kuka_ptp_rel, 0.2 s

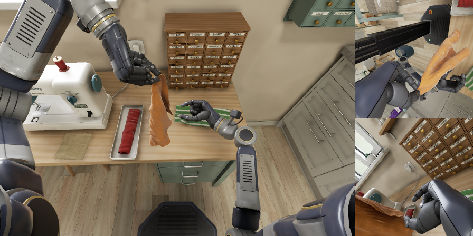R joints 75 -6 -68 101 70 -59 9, 474 -25 423, 8 98 -16, 100 -8 0, 22, tips 15 21 124, 15 73 125, 6 44 74, -10 40 66, -21 39 60. L joints 33 86 -54 85 123 -108 -153, 424 56 634, 19 -81 -56, 83 -17 53, 0, tips 15 -40 123, 17 -54 124, 6 -45 63, -10 -43 56, -22 -42 51. Torso joints 586. Base. Head 0 55. Camera 105 0 904, 57 0 -82, 0 -100 0

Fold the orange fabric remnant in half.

R: PTP_REL {A1 -1.60, A2 -8.63, A3 4.19, A4 3.54, A5 -7.01, A6 0.14, A7 -1.30}
R: GRIP(18.0)
R: SET_thumb({thumb_x 0.1, thumb_y 2.1, thumb_z 0.0})
R: SET_index({index_x 0.1, index_y -2.1, index_z 0.0})
R: SET_middle({middle_x 1.3, middle_y -0.1, middle_z -0.3})
L: PTP_REL {A1 -0.09, A2 0.10, A3 0.01, A4 -0.08, A5 0.03, A6 0.00, A7 0.06}
